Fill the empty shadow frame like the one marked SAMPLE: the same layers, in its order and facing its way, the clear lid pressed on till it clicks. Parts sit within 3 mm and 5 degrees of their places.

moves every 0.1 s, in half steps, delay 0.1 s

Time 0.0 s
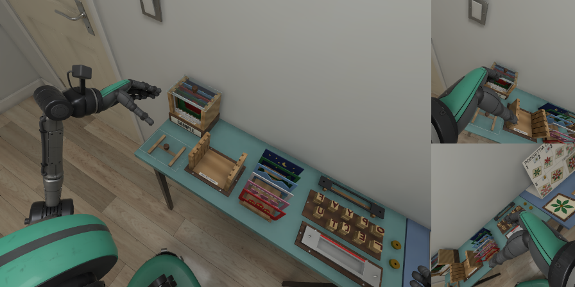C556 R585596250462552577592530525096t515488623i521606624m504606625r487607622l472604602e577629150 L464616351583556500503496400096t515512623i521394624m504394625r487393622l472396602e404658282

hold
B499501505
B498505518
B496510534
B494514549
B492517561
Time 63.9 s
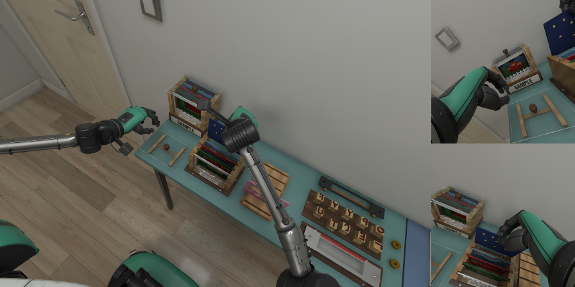C556 R520632348479594526551488585000t515541624i523553625m506553625r490543556l478542551e555619243 L457654360534588533462545419010t515466624i524441625m506441625r490460566l479461560e352609293

hold
R501518498
R501542498
R500566500e503524488
R500578500
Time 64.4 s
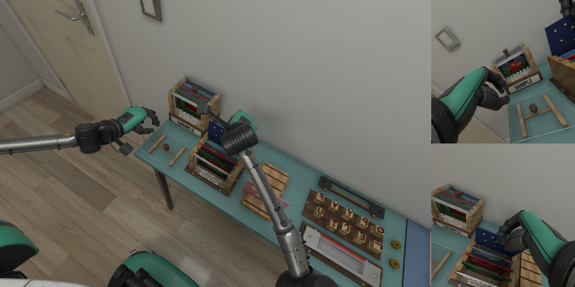C556 R520637348479594526551488585000t515541624i523553625m506553625r490543556l478542551e555621242 L457654360534588533462545419010t515466624i524441625m506441625r490460566l479461560e352609293

R500574500
R498562499
R500544500498500499500
R501532498
R498518499
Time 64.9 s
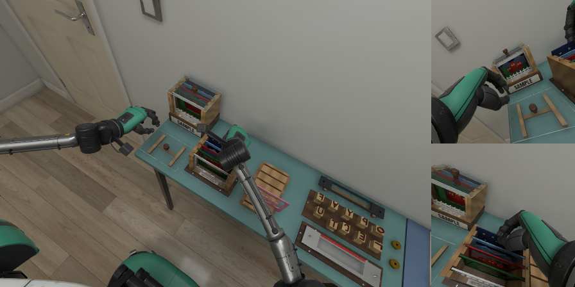C556 R520654348480595525551489585000t515541624i523553625m506553625r490543556l478542551e554628239 L457654360534588533462545419010t515466624i524441625m506441625r490460566l479461560e352609293

R500512500
hold
hold
hold
Rt501509497i499495498m500496498 Lt500506500i500494500m500494500
R501498503t500501500i500499500m500499500 Lt500511500i500489500m500489500
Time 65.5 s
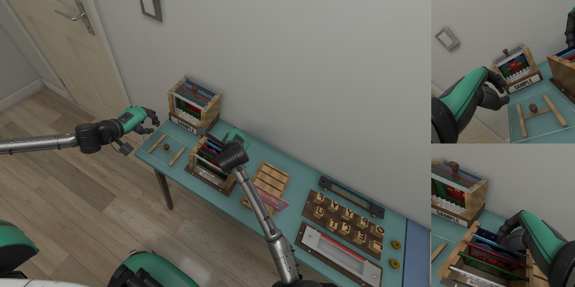C556 R520657348480595525551489585000t515541624i523553625m506553625r490543556l478542551e554629239 L457654360534588533462545419010t515466624i524441625m506441625r490460566l479461560e352609293

R503500503t500499500i500501500m500501500 Lt500511500i500489500m500489500
R503496503t500499500i500502500m500502500
R503476503t500499500i500503500m500503500
R502450501t500499499i500504500m500503500
R505422493503500499500t501498499i500504500m500504500r500499504l501498502e513464505
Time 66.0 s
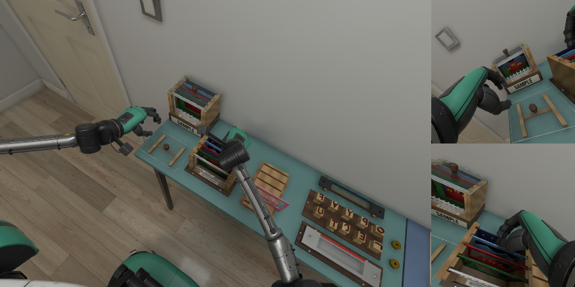C556 R520655349480595525551489585004t514536625i523555625m506555625r490543556l478542551e554629240 L457654360534588533462545419033t514477624i524429625m506429625r490460566l479461560e352609293

R510408480l501498503
R528422451503502497500r500498507l501498506
R544450423502502494500t500499500i501501500
R554474408503502493500r500500503l500499503
R558486403505502493500r500500502l500500502e558498409 L503500497
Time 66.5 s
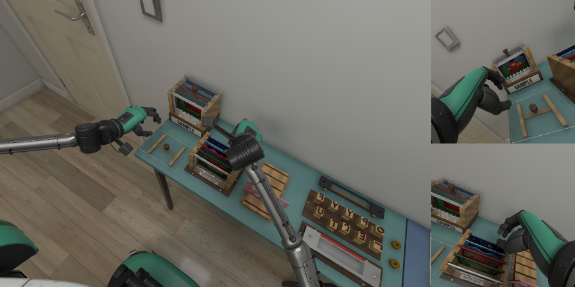C556 R526637340482595528552485584010t515535624i523559625m506559625r490541563l479539556e561622234 L457654360534588533462545419034t514477624i524429625m506429625r490460566l479461560e352609293

R559492401504502495500r500500502l500500502 L515506495489502500500
R559492401502502494500 L528512490478504502500
R558492403502502494500r500500502 L535520488471506503500
R555494406502502494500 L536530486466508504500e531534525
R548494418502502494500 L528538490466508504500e532528523
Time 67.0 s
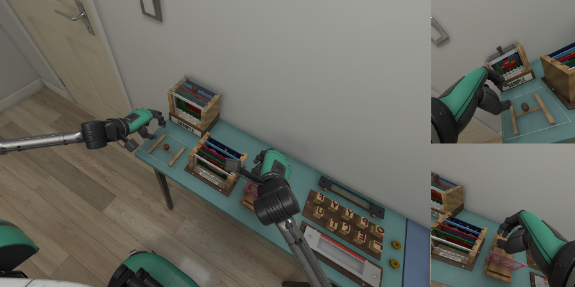C556 R541633314488594532553478582010t515535624i524559625m506559625r490541565l479539559e574621208 L462656358534592520459533415034t514477624i524429625m506429625r490460566l479461560e356614295

R539496434 L519538495468506504500
R528498451 L512536496477504504500
R520498467500500500500 L507528499488502502500
R512498481 L502520501
R507498488 L500512500
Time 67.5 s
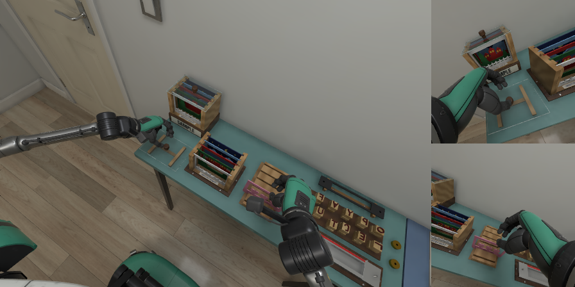C556 R551632299491594534553476581010t515535624i524559625m506559625r490541566l479539559e577616187 L467666355532595496454512412034t514477624i524429625m506429625r490460566l479461560e362621300

L498504499
R501500498
hold
hold
hold
L500516500
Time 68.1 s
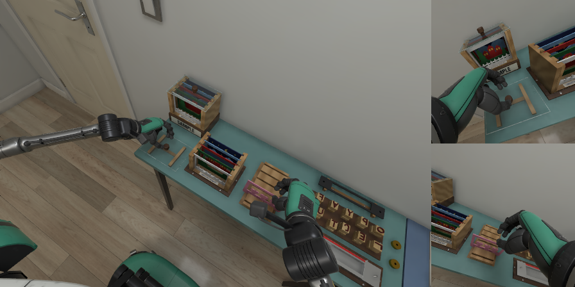C556 R552632297491594534553476581010t515535624i524559625m506559625r490541566l479539559e577615185 L467668355532595496454512412034t514477624i524429625m506429625r490460566l479461560e362621300

L497532501
L497536501
L500528500
L500520500
L500512500
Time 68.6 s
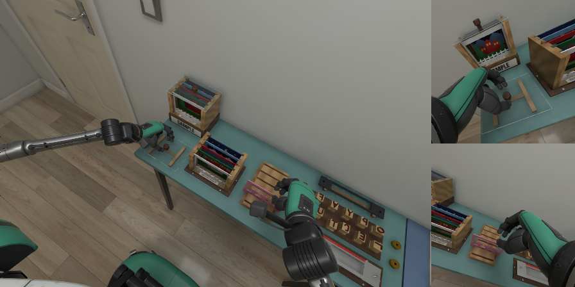C556 R552632297491594534553476581010t515535624i524559625m506559625r490541566l479539559e577615185 L466674355532595496454512412034t514477624i524429625m506429625r490460566l479461560e363623299

hold
hold
hold
Lt501494500i500505500m500504500
hold
Li500505500m500504500
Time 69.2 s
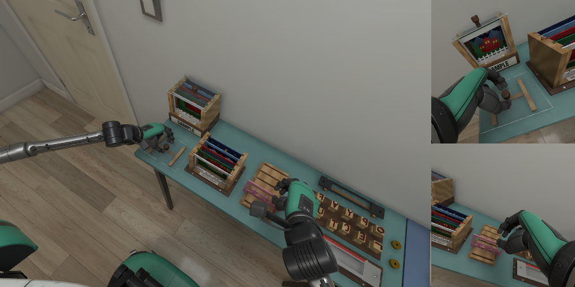C556 R552632297491594534553476581010t515535624i524559625m506559625r490541566l479539559e577615185 L466676355532595496454512412029t515475624i524431625m506430625r490460566l479461560e363624299

Lt500498500i500505500m500504500
Lt500501500i500505500m500504500
Li500505500m500504500
Li500505500m500504500
Li500505500m500504500
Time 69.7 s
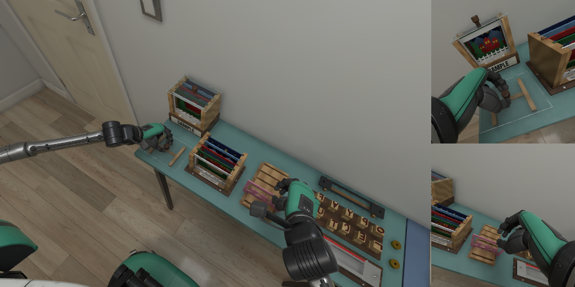C556 R552632297491594534553476581010t515535624i524559625m506559625r490541566l479539559e577615185 L466676355532595496454512412021t515473624i524439626m506436625r490460566l479461560e363624299

Lm500504500
Li500500499m500505500
Lm500505500
Li500499500m500505500
Lt500492499i499504500m500502499
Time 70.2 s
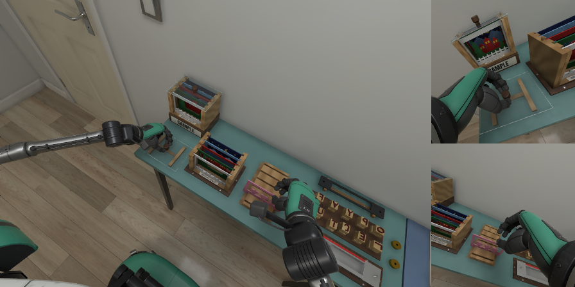C556 R552632297491594534553476581010t515535624i524559625m506559625r490541566l479539559e577615185 L466676355532595496454512412018t515474625i524440625m507442626r490460566l479461560e363624299

Lt501485496i499508498m499504497r500500497l501500498
Lt502480494i498510497m499506496
Lt501484496i499507498m499506497r500500497l501500497
Lt501488497i499506498m500505498r500500497l501500497
Lr500500497
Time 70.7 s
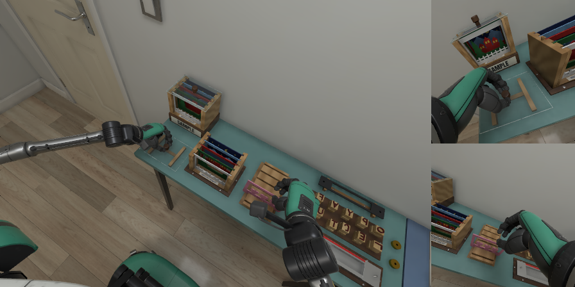C556 R552632297491594534553476581010t515535624i524559625m506559625r490541566l479539559e577615185 L466676355531595496454512412014t515471624i524442626m506442625r490460563l479461557e363624299

Lr500500497l500500498
Lr500500497l500500498
hold
L500490500r500499497l500499498
L501472498
L500448500
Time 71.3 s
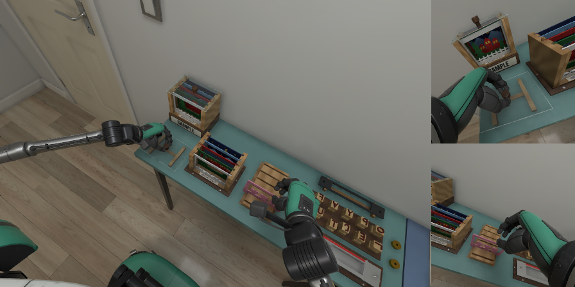C556 R552632297491594534553476581010t515535624i524559625m506559625r490541566l479539559e577615185 L466674355531595496454512412015t515472624i524442626m506442625r491460558l479460553e363624299

R501498498 L500426500r499499499l500499499
L500412500t501487496i498507497m500506497
L501404498t501485496i498508497r499499499l500499499
L506404496t501483495m499507496r500498499l500499499
L517408494
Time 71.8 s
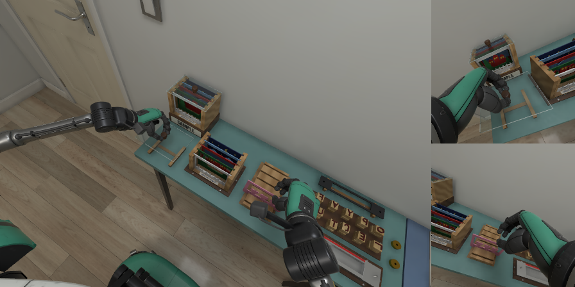C556 R552632297491594534553476581010t515535624i524559625m506559625r490541566l479539559e577615185 L467654355532595496454512412014t515472624i524442625m507442625r490459556l478459552e362618300

L539428488t502483495e536504529
L567460477e556520538
L585486472
L592496470
L593498468
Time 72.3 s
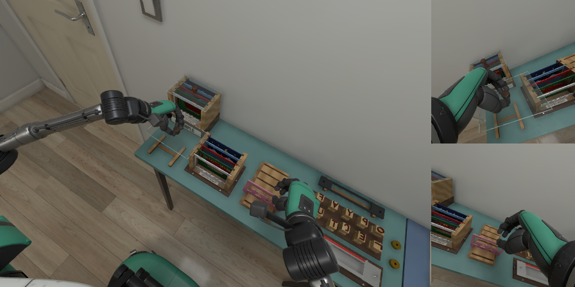C556 R552632297491594534553476581010t515535624i524559625m506559625r490541566l479539559e577615185 L482641350531595496454511412014t514471624i524442625m505443624r490457556l478458551e373621308

L593498468
L592500470
L590500469
L580504472e575506511
L565510477
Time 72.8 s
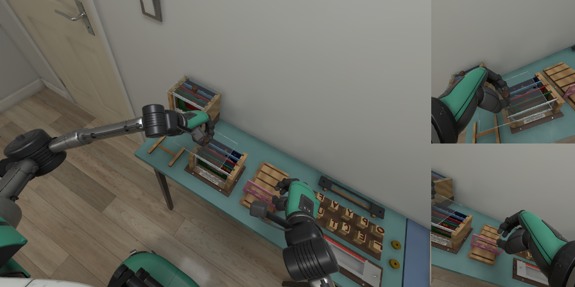C556 R552632297491594534553476581010t515535624i524559625m506559625r490541566l479539559e577615185 L506641342531595496454511412014t514471624i524442625m505443624r490457556l478458551e397628315

L545514484
L528518490
L515516495
L505512498
L501506498
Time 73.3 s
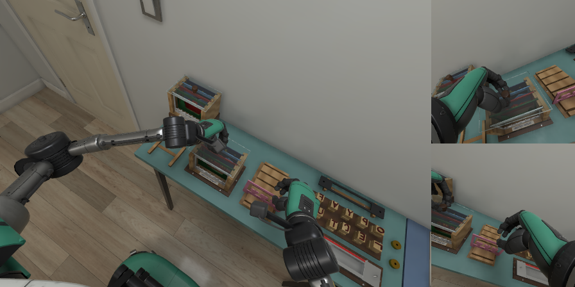C556 R552632297491594534553476581010t515535624i524559625m506559625r490541566l479539559e577615185 L515646339531595496454512412014t514471624i524442625m505443624r490457556l478458551e407630315

hold
hold
L500500500
L500504500498498499500
L501508498497496501500i498509497m500506498
L500510496497496501500
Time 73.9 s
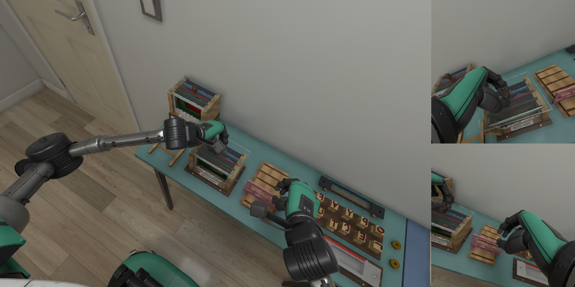C556 R552632297491594534553476581010t515535624i524559625m506559625r490541566l479539559e577615185 L515647339532595496455511411014t514471624i524442625m505443624r490457556l478458551e407630315

L501510496
L501510498
L500510500
L500514500
L500496500
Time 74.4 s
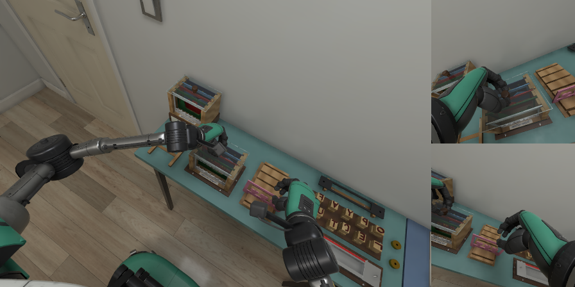C556 R552632297491594534553476581010t515535624i524559625m506559625r490541566l479539559e577615185 L515650339531595495456510411014t514471624i523442625m506442625r490457556l478458551e407632314

hold
hold
hold
L501498498
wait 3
L498496499500498500500
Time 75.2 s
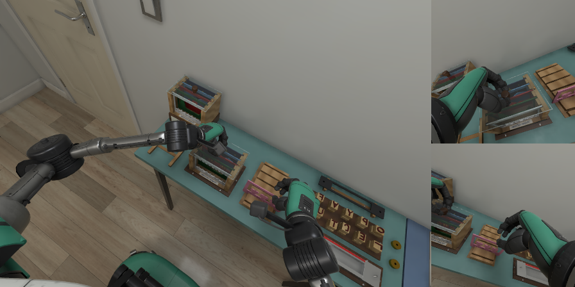C556 R552632297491594534553476581010t515535624i524559625m506559625r490541566l479539559e577615185 L515649339531595495456510411014t514471624i523442625m506442625r490457556l478458551e407631314

L498500499
L500506500
L500510500
L500510500
L500512500
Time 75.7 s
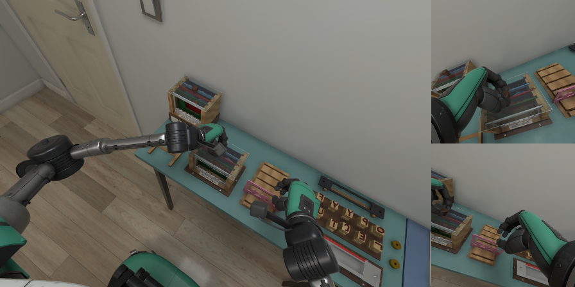C556 R552632297491594534553476581010t515535624i524559625m506559625r490541566l479539559e577615185 L515650339531595496457510410014t514471624i523442625m506442625r490457556l478458551e407632314

L500498500
hold
hold
hold
hold
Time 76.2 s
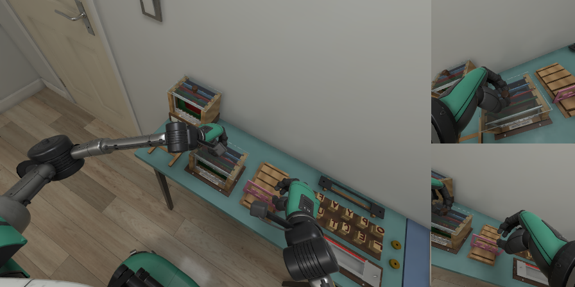C556 R552632297491594534553476581010t515535624i524559625m506559625r490541566l479539559e577615185 L515650339531595496457510410014t514471624i523442625m506442625r490457556l478458551e407632314

hold
L500500500
L498504499
L498510499
L500514500
L500518500
L500522500
